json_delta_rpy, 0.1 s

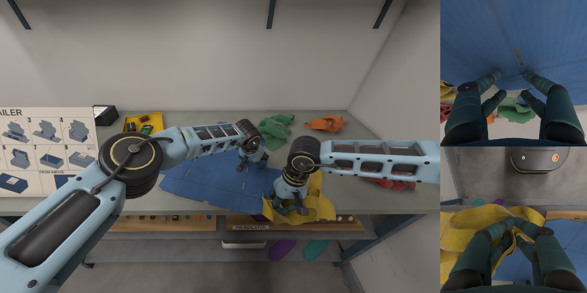R 415 -194 847, 0 0 -100, -1 100 0, 0, tips 19 -4 132, 19 6 133, -19 7 133, -19 -10 131. L 612 -138 850, 39 -28 -88, 58 82 0, 32, tips 19 22 132, 19 -27 133, -19 -20 132, -19 20 131. Base. Camera 139 -2 1328, 76 0 -65, 0 -100 0

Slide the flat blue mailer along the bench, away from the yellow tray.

{"right": {"position": {"x": -1.0, "y": 5.0, "z": -0.1}}, "left": {"position": {"x": 6.9, "y": -5.5, "z": 1.4}, "rotation": {"roll": -1.5, "pitch": -2.4, "yaw": 0.0}, "grip": 0.30, "index": {"index_x": 0.0, "index_y": 3.5, "index_z": -1.1}}}
